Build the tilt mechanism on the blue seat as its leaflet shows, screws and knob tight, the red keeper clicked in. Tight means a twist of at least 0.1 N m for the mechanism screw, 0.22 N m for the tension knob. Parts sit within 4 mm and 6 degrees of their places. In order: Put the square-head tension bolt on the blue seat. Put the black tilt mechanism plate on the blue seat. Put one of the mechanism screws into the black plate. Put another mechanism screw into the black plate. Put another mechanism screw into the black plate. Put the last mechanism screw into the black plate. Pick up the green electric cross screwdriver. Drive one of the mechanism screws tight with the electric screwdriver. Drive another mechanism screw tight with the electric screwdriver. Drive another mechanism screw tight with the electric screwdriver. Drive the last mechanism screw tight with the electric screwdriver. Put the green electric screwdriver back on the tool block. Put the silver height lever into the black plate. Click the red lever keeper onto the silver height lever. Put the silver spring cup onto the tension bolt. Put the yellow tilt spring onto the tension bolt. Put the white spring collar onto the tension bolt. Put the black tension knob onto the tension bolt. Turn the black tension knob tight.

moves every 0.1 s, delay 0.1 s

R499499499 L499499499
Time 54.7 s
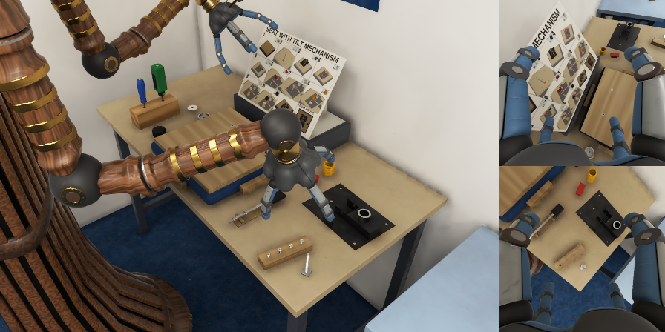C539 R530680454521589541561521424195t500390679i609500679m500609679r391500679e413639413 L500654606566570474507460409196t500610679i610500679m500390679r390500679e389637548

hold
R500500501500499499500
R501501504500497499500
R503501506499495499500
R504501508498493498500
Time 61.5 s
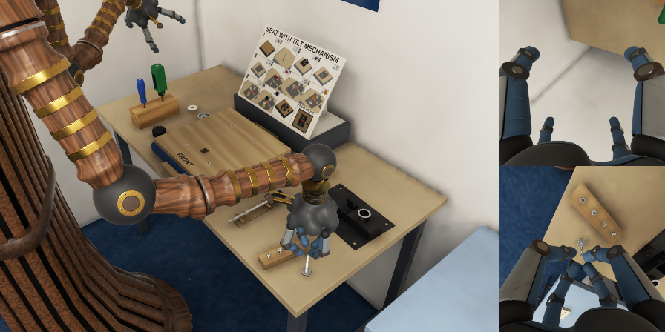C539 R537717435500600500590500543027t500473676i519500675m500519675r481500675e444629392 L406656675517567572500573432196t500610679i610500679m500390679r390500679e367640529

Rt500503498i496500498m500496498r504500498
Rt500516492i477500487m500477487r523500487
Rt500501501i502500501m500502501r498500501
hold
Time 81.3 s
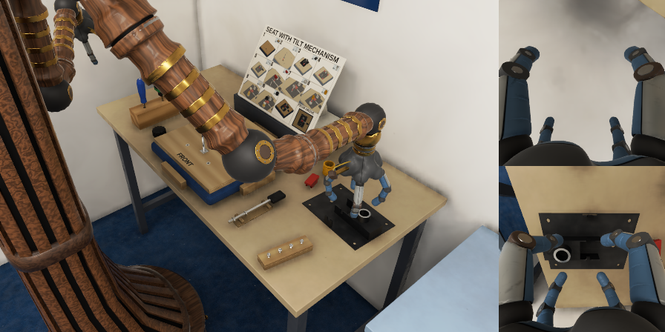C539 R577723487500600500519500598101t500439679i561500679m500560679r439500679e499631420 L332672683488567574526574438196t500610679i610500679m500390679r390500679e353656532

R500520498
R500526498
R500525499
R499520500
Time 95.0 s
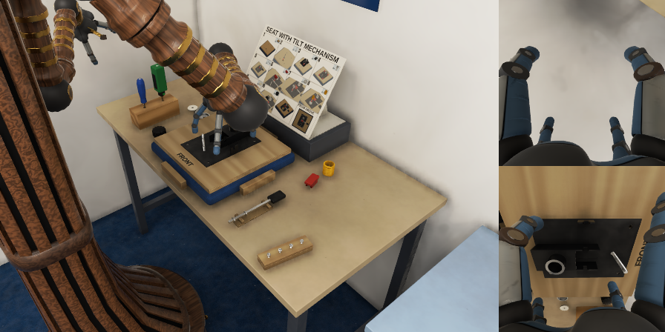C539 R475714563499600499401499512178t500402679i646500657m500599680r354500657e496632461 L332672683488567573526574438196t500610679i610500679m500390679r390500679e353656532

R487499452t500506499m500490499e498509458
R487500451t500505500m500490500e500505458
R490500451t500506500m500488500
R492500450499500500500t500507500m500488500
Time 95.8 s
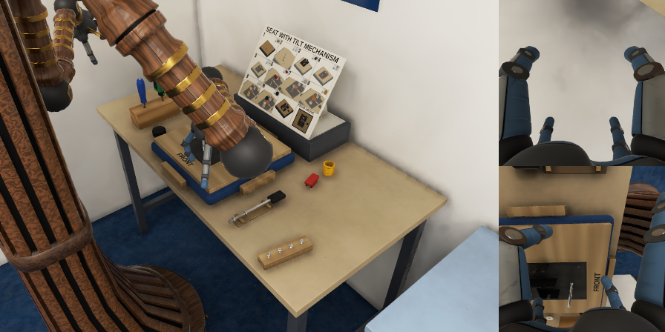C539 R473714521500600501402500518133t500419679i646500657m500572679r354500657e499631420 L332672683488567573526574438196t500610679i610500679m500390679r390500679e353656532

R531501459498511501500t500508500m500488500e502487460
R534500462499512500500t500508500m500488500e499487461
R534500462500512500500t500509500m500488500e498487462
R532501461500512500500t500511500m500488500e495487463
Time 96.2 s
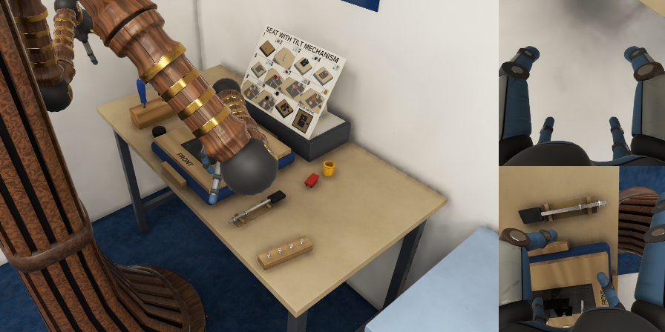C539 R487715505499600501406499535108t500430679i646500657m500558679r354500657e499625402 L332672683488567573526574438196t500610679i610500679m500390679r390500679e353656532

R529503459499513500500t500512500m500488499e492487464
R525505457499513500500t500512500m500488494e489487464
R521507456500513499500t500512500m500488490e486488464
R517508454500513499500t500512500m500489488e483488464
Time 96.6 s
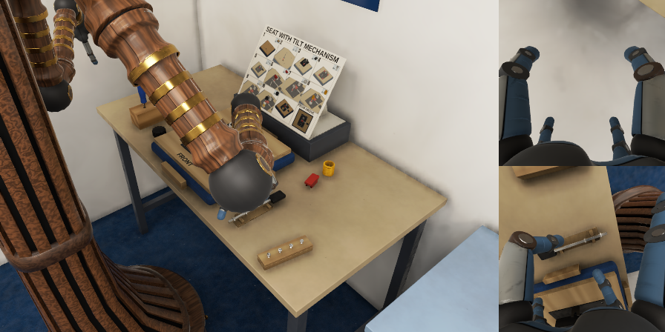C539 R499717486500600501415499553077t500445679i646500657m500542673r354500657e494619385 L332672683488567574526574438196t500610679i610500679m500390679r390500679e353656532

R514509454500513500500t500512497m500488490e481488466
R512510453499513500500t500512492m500489494e479489468
R512510453499512500500t500511489m500489497e482486470
R511510453500511500500t500511488e495476473
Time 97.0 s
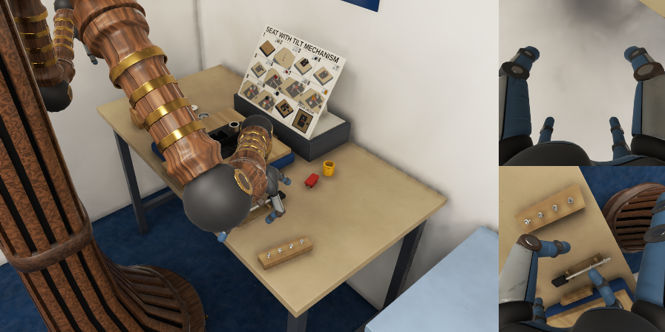C539 R505721466500600501427499568047t500461671i646500657m500528664r354500657e485614370 L332672683488567574526574438196t500610679i610500679m500390679r390500679e353656532

R511510453500511500500t500511492m500494499e500473475
R511510454500511500500t500508496m500495500e505470478
R509512463500508500500t500506499m500496500e503479486
R505515478499505500500t500504500e498495495
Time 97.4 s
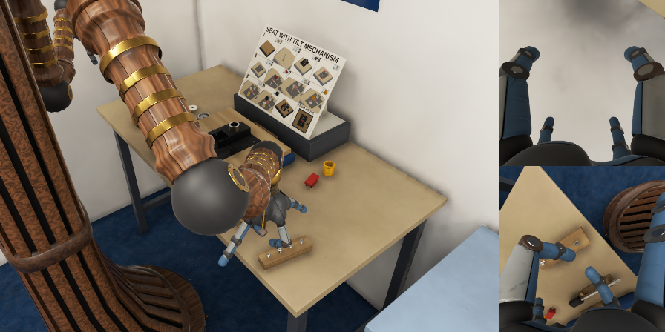C539 R511727447500600501438499579029t500472663i646500657m500521663r354500657e486602361 L332671683488567574526574438196t500610679i610500679m500390679r390500679e353656533

R501514491499503500500t500504500
Rt500505500
R499500500500500499500t500503498i499500500m500497498r500500501
Rt500505496i497500503m500492495r503500503
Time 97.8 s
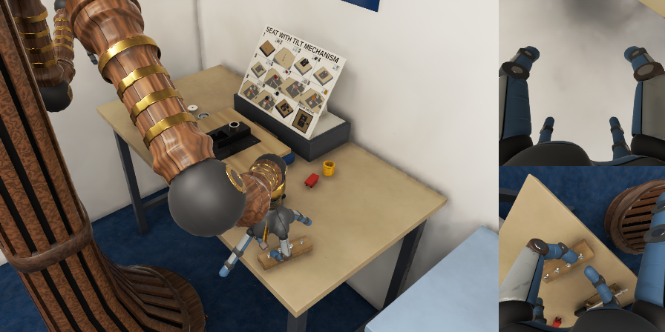C539 R511730444500600500440500580022t500478663i646500658m500520663r354500657e485603361 L332672683488567574526574438196t500610679i610500679m500390679r390500679e353656533

Rt500502500i500500499m500501500r500500501
R499504500m500503502
R501512499
R501516499i503500497r499500499
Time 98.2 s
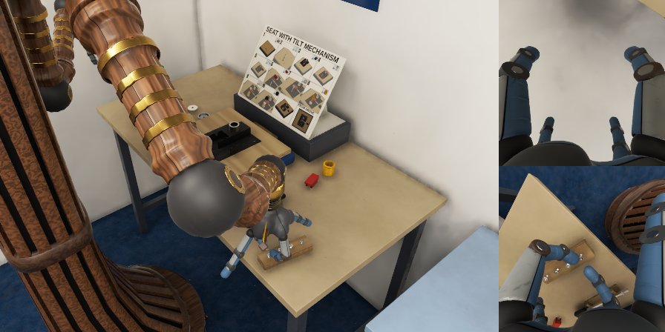C539 R512733444500600500440500580020t500480663i641500662m500520663r355500658e485604362 L332672682488567574526574438196t500610679i610500679m500390679r390500679e353656533

R500514500500499500500i503500497
R499509500i503500497
hold
Ri506500495
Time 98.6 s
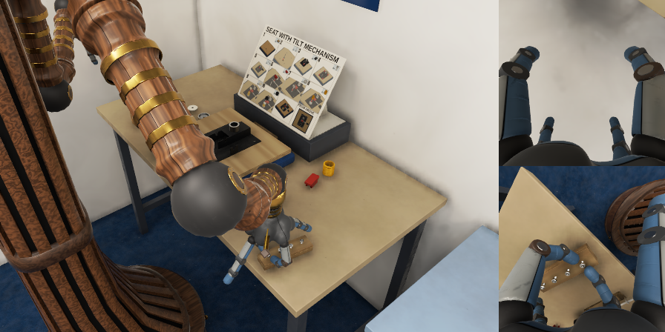C539 R512737444500600500440500580021t500480663i639500663m500520663r354500657e485606363 L332672683488567574526574438196t500610679i610500679m500390679r390500679e353656533

hold
Ri505500496
Ri503500497
hold
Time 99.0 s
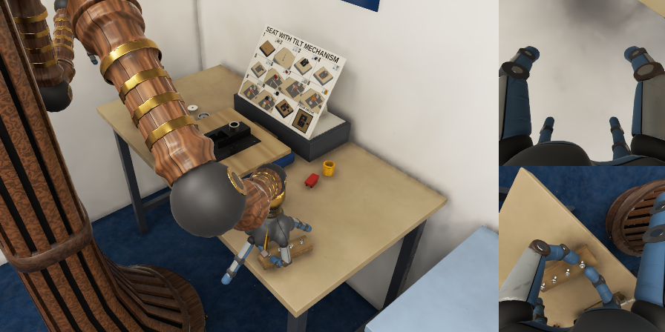C539 R512737444500600500440500580021t500480663i645500659m500520663r354500657e485606363 L332672683488567574526574438196t500610679i610500679m500390679r390500679e353656533

R499500501
hold
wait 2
Rt500505500m500495500
hold
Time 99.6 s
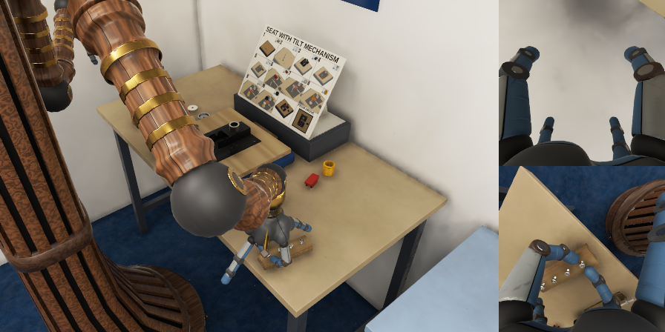C539 R512738444500600500440500580021t500480663i646500657m500520663r354500657e485607364 L332672683488567574526574438196t500610679i610500679m500390679r390500679e353656533

Rt500505500m500495500
Rt500505500m500494500
Rt500505500m500495500
Rt500500499m500499499
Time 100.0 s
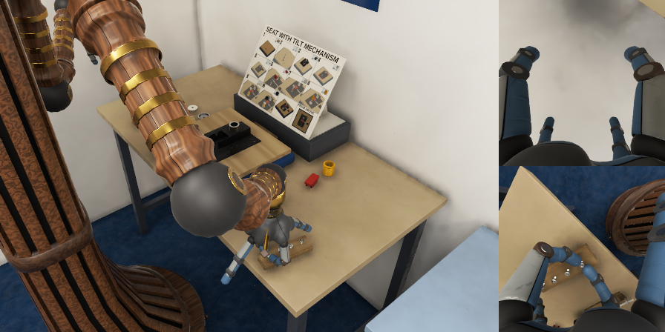C539 R512738444500600500440500580008t500487663i646500657m500514664r354500657e485607364 L332672683488567574526574438196t500610679i610500679m500390679r390500679e353656533

R499499500t500500499i498500502m500499498r502500502
Ri497500503r503500503
hold
hold
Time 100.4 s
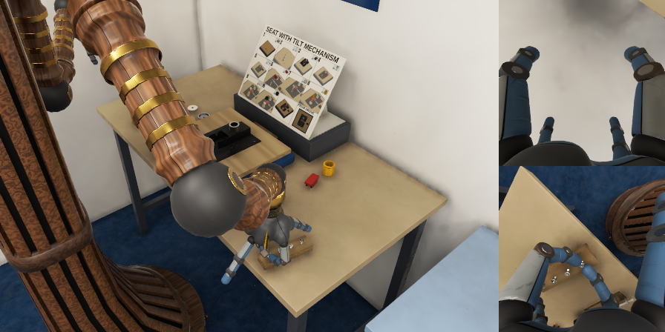C539 R512737444500600500440500580008t500486663i644500659m500514663r356500659e485607363 L332672683488567574526574438196t500610679i610500679m500390679r390500679e353656533

R498488501
R496478505
R489480519
R482487536500499500500e505514515
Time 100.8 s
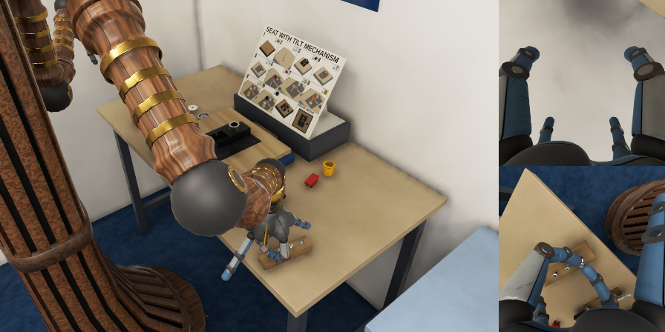C539 R511732446501600500440500580008t500486663i643500660m500514663r357500660e486605363 L332671682488567574526574438196t500610679i610500679m500390679r390500679e353656533

R478491545e506522523
R476492547499499500500e506523526
R476492548500498500500e506524529
R476493547500498500500e505524531
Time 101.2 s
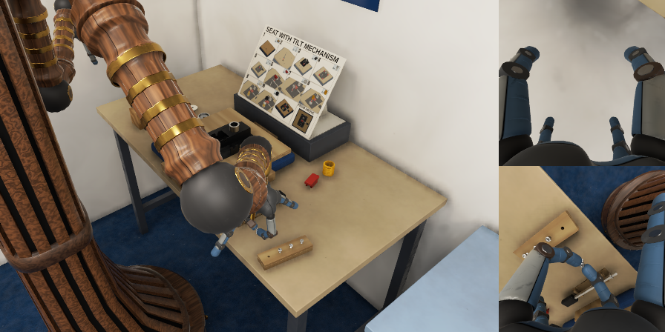C539 R501728466500600500438500579008t500486663i643500660m500514663r357500660e488615374 L332672683488567574526574438196t500610679i610500679m500390679r390500679e353656533

R475493546500498500500e504524533
R475492547500498500500e503524535
R476493547e502524537
R476493547500498500500e500524539
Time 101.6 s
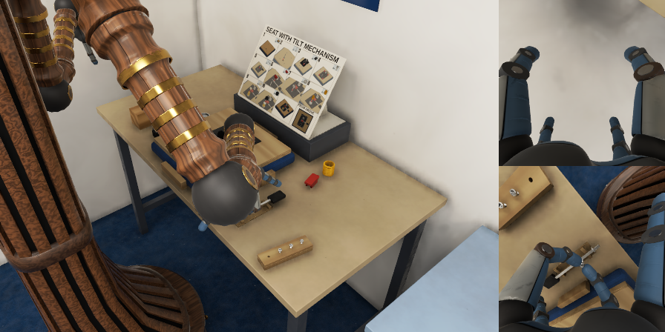C539 R490725486500600500436500577008t500486663i643500660m500514663r357500660e489625389 L332672683488567574526574438196t500610679i610500679m500390679r390500679e353656533

R477493546e497523540
R476493546501498500500e495523541
R476493546501498499500e492522542
R476493546e489522544
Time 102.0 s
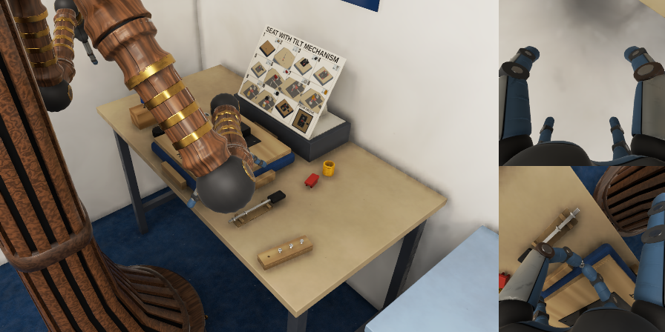C539 R480722507500600500434500575008t500486663i643500660m500514663r357500660e487635407 L332672683488567573526574438196t500610679i610500679m500390679r390500679e353656532

R476493546500499500500e486520545
R476493546500498500500e483519545
R477493546501498499500e481518544
R479495542e480515541
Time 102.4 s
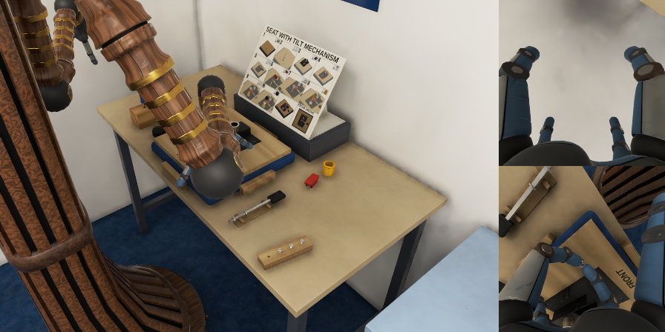C539 R469719528500600499432501574008t500486663i643500660m500514663r357500660e479644427 L332672683488567573526574438196t500610679i610500679m500390679r390500679e353656532

R485503528e484510528
R492510515501499500500
R497508505
hold
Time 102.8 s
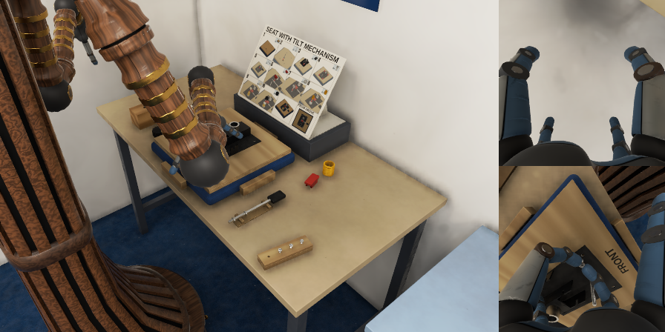C539 R463721539500600499431501573008t500486663i643500660m500514663r357500660e474647436 L332672683488567573526574438196t500610679i610500679m500390679r390500679e353656532

R501500498
hold
hold
hold
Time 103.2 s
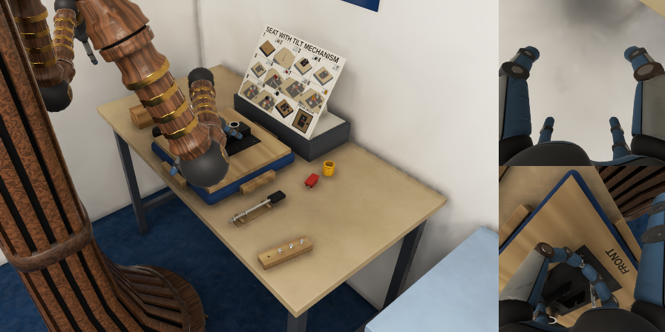C539 R464721539500600500431500573008t500486663i643500660m500514663r357500660e474647435 L332672683488567573526574438196t500610679i610500679m500390679r390500679e353656532

hold
R501499498
hold
hold
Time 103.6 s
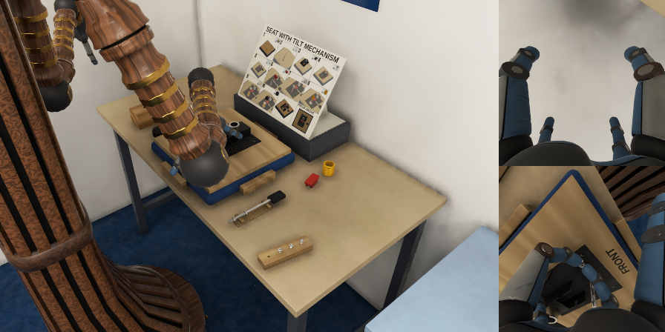C539 R464721539500600500431500573008t500486663i643500660m500514663r357500660e475647435 L332672683488567573526574438196t500610679i610500679m500390679r390500679e353656532

hold
R499505497499500499500
R498509496497500498500
R499508497
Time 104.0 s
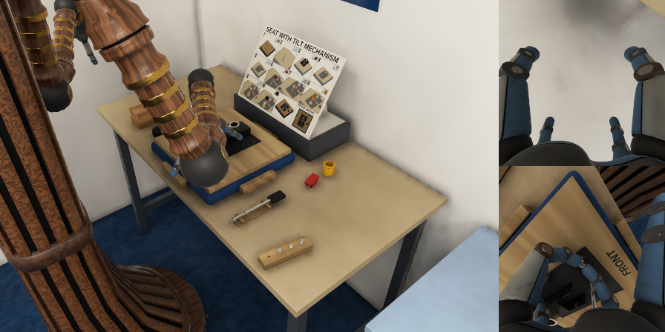C539 R464723538502600498431503573008t500486663i643500660m500514663r357500660e474647436 L332672683488567573526574438196t500610679i610500679m500390679r390500679e353656532

R499506499
R500506499
R499505498
R500503498
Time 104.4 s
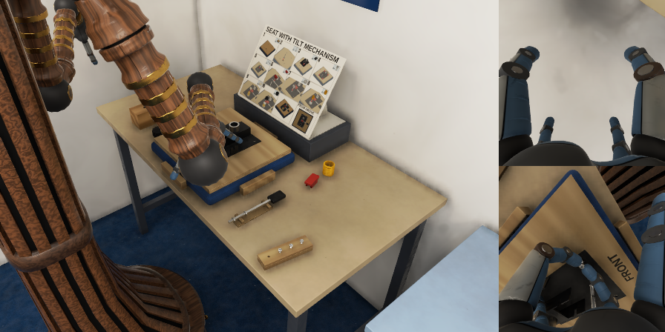C539 R464726538502600497431503573008t500486663i643500660m500514663r357500660e474647437 L332672683488567573526574438196t500610679i610500679m500390679r390500679e353656532

hold
Rt500501499
hold
hold
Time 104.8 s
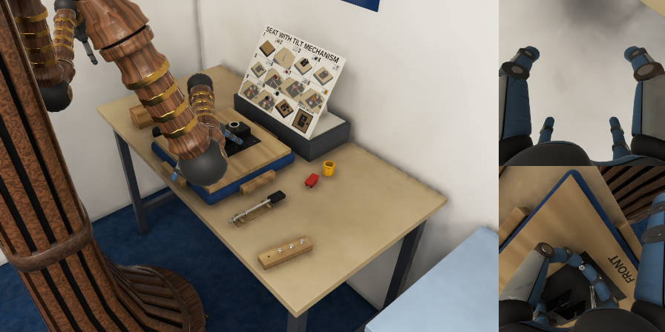C539 R464726538502600497431503573007t500487663i643500660m500514663r357500660e474647437 L332672683488567573526574438196t500610679i610500679m500390679r390500679e353656532

Rm500499500
Rt500499500m500501500
Rt500498501m500502500
Rt500497501m500503500
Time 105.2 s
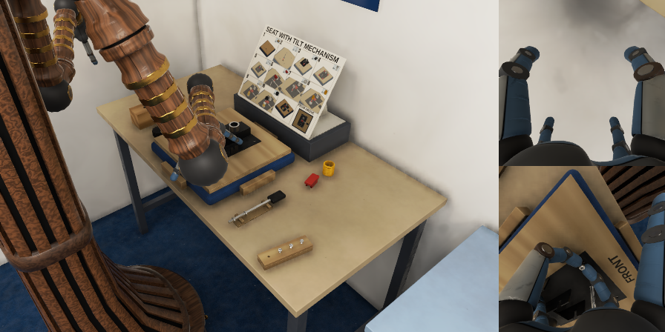C539 R464726538502600497431503573009t500486663i643500660m500515663r357500660e474647437 L332672683488567573526574438196t500610679i610500679m500390679r390500679e353656532

Rt500497500m500503500
Rt500495500i501500499m500505500r499500499
Ri502500498r498500498
hold
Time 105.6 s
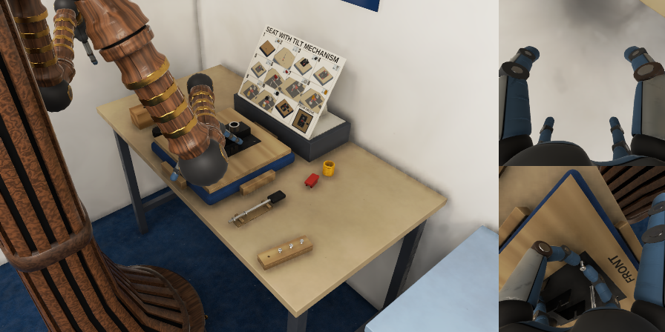C539 R464726538502600497431503573019t500481663i643500660m500519663r357500661e474647437 L332672683488567573526574438196t500610679i610500679m500390679r390500679e353656532

Ri502500498r497500497
R499498499r496500496
R500488498r495500496
R502480495500501500500
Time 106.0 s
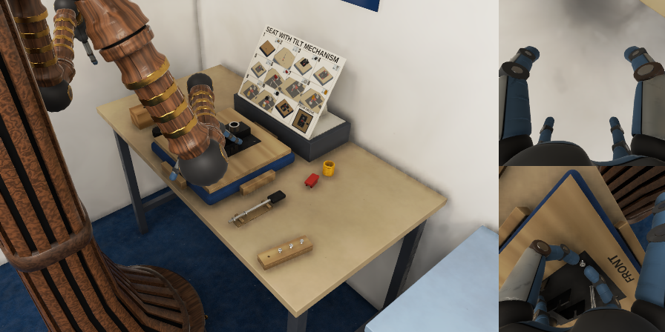C539 R464724538502600497431503573021t500480663i645500658m500520663r357500660e474647437 L332672683488567573526574438196t500610679i610500679m500390679r390500679e353656532

R510483482500502500500i501500499r497500497
R519491467500503500500
R526498457500503501500e517487459
R527502453500503501500e515485456
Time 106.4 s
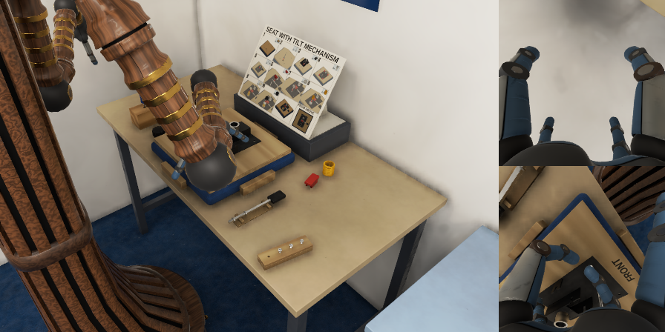C539 R471720526502600498434503575021t500480663i646500657m500520663r354500658e481643424 L332672683488567573526574438196t500610679i610500679m500390679r390500679e353656532

R527503452500504501500e514483456
R527503453500504501500e512482457
R527503454500504501500e509481458
R527503454500505501500e506480459
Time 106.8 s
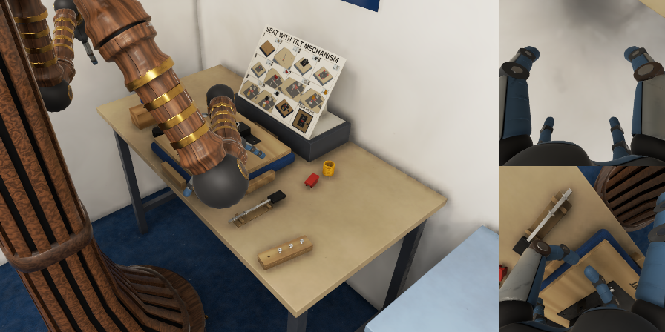C539 R483721506501600499439502579021t500480663i646500657m500520663r354500657e486635404 L332672683488567574526574438196t500610679i610500679m500390679r390500679e353656532

R527503454500505501500e504479460
R527503454500504500500e502479462
R527503454500504500500e499479463
R527503453500505500500e497479465
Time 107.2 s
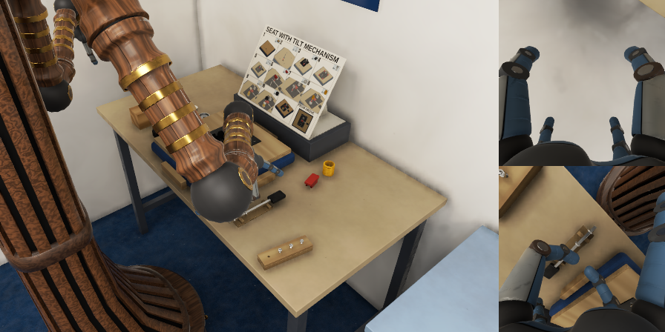C539 R496723486501600499444501583021t500480663i646500657m500520663r354500657e487625386 L332672683488567574526574438196t500610679i610500679m500390679r390500679e353656532

R527503453500505500500e496479467
R526503454500504500500e495479469
R526503454500504500500e494480472
R527503454500504500500e493480474
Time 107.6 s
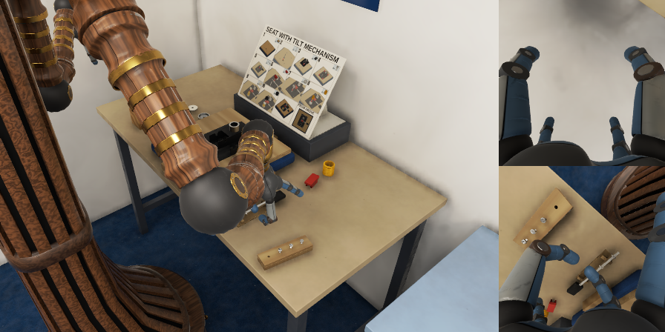C539 R508725466500600500450501587021t500480663i646500657m500520663r354500657e484616372 L332672683488567574526574438196t500610679i610500679m500390679r390500679e353656533

R526503455501504500500e504473476
R524504459501503500500e512469481
R517509471500502500500e508482491
R509513485
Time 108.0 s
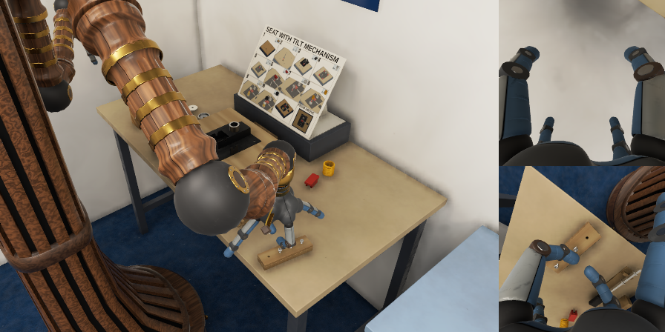C539 R519727449500600501455500589021t500480663i646500657m500520663r354500657e487606364 L332671682488567574526574438196t500610679i610500679m500390679r390500679e353655533

R502510494
hold
hold
hold
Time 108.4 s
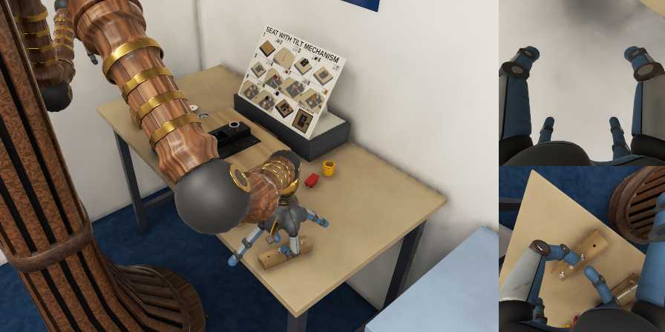C539 R519730447500600500455500589021t500480663i646500657m500520663r354500657e486606364 L332672683488567574526574438196t500610679i610500679m500390679r390500679e353656532

hold
hold
R499499501
R498499502
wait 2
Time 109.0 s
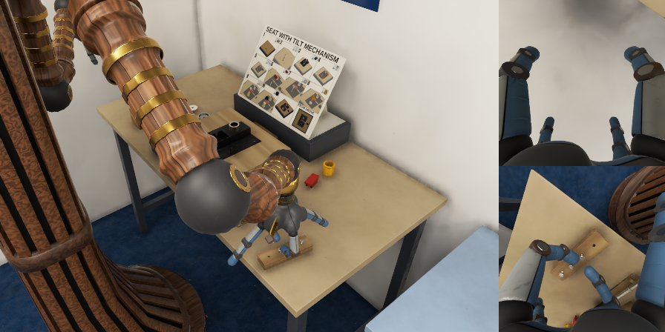C539 R519730448500600500455500589021t500480663i646500657m500520663r354500657e486606364 L332672683488567574526574438196t500610679i610500679m500390679r390500679e353656532

hold
R500508500
R500517500500501500500
R499518500
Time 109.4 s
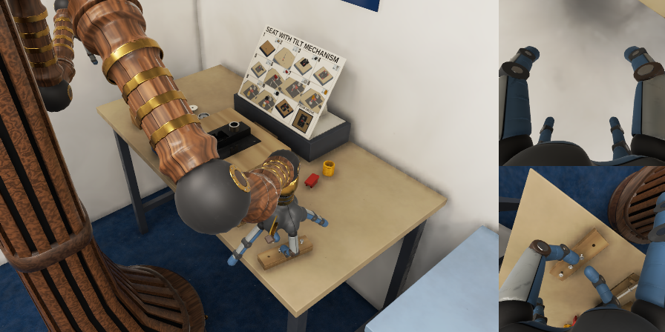C539 R519733448500600500455500589021t500480663i646500657m500520663r354500657e486608366 L332672682488567574526574438196t500610679i610500679m500390679r390500679e353656532

R499512500
R499506500
hold
hold
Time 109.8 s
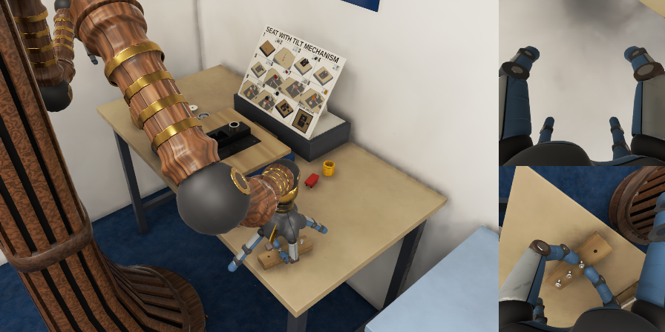C539 R519738448500600500455500589021t500480663i646500657m500520663r354500657e486610367 L332672683488567574526574438196t500610679i610500679m500390679r390500679e353656532

hold
Rt500505500m500495500
hold
Rt500505500m500495500
Rt500506500m500495500
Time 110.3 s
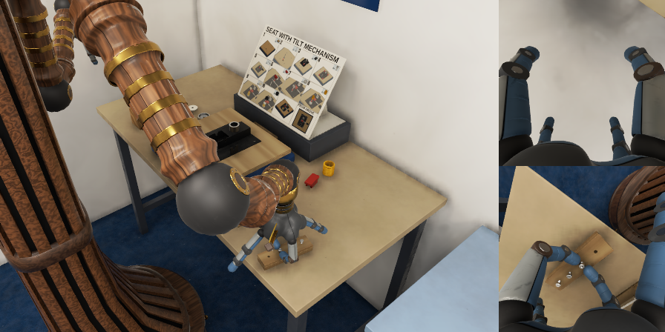C539 R519738448500600500455500589013t500484663i646500657m500517663r354500657e486610367 L332672683488567574526574438196t500610679i610500679m500390679r390500679e353656532

Rt500505500m500495500
Rt500501499m500499499
Ri498500502m500499498r502500502
Ri497500503r503500503
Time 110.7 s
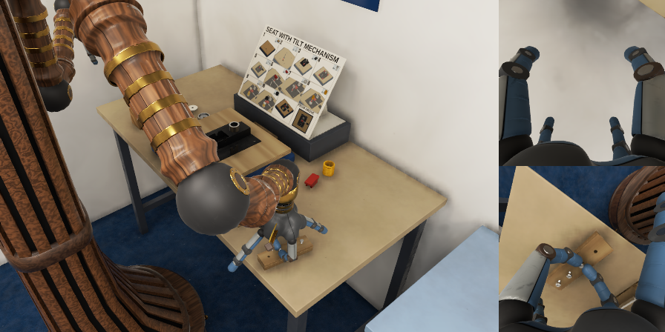C539 R519737448500600500455500589008t500487664i646500657m500514664r354500657e486610367 L332672683488567574526574438196t500610679i610500679m500390679r390500679e353656532

Ri496500503r503500503
hold
Ri498500501r501500500
hold
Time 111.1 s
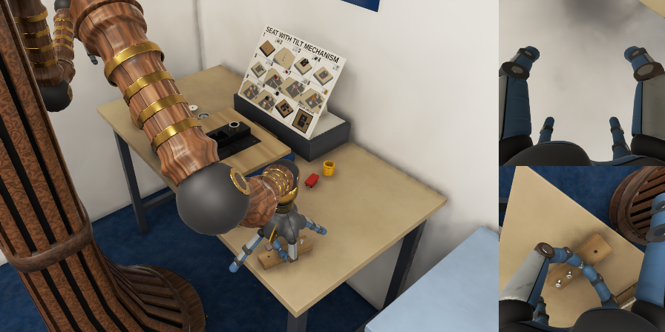C539 R519738448500600500455500589008t500487663i642500661m500514663r357500660e486610367 L332672683488567574526574438196t500610679i610500679m500390679r390500679e353656532

hold
R499488501
R497477505
R488473517500499500500
